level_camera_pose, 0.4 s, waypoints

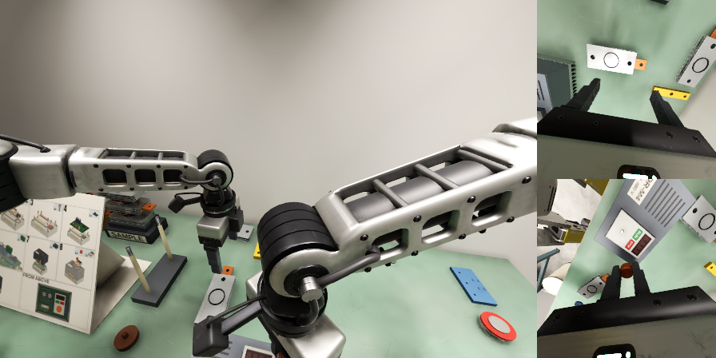R 24 349 127, 0 100 0, -61 0 79, 20. L -99 383 337, 0 100 0, 21 0 98, 88. Base. Camera 523, 0 50 87, 100 0 0
R506587282500600500439500579020 L475596334500600500521500598088 B500500500

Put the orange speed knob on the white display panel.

R494587275500600500426500567012
